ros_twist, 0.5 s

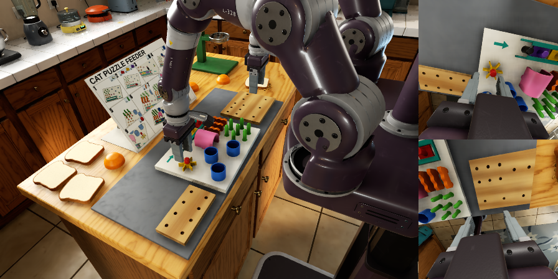R 359 -295 157, 0 1 -100, 4 -100 -1, 67. L 446 85 98, 1 0 -100, 4 -100 0, 41. Base. Camera 56 564 640, 41 -66 -63, -87 -48 -6

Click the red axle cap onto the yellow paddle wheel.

right_twist: {linear: {x: 0.000, y: -0.001, z: 0.002}, angular: {x: 0.00, y: 0.00, z: 0.00}}
right_gripper: {position: 0.067}
left_twist: {linear: {x: -0.011, y: 0.198, z: 0.077}, angular: {x: 0.00, y: -0.01, z: 0.00}}
left_gripper: {position: 0.054}
cmd_vel: {linear: {x: 0.000, y: 0.000}, angular: {z: 0.000}}
